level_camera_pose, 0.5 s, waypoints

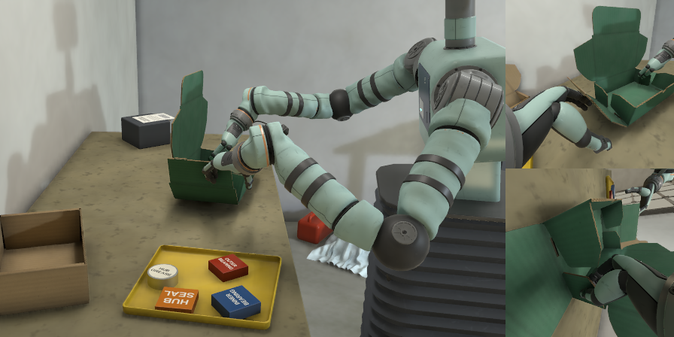R -86 495 1442, -59 80 11, -18 0 -98, 0, tips 11 31 104, 17 41 105, 4 41 103. L -30 430 1120, 11 81 57, 94 10 -32, 64, tips 13 -1 104, 17 -78 105, 4 -77 105. Base. Camera 537, 1 34 94, 100 -4 0
R478624611441580511482500402000t500500500i500500500m500500500 L493607530511581557594510468064t500500500i500500500m500500500 B500500500

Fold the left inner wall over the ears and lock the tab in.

R478624610442581511482500402000t505526487i498484491m500495498 L496604545482588544589533469064i501501499m500499500
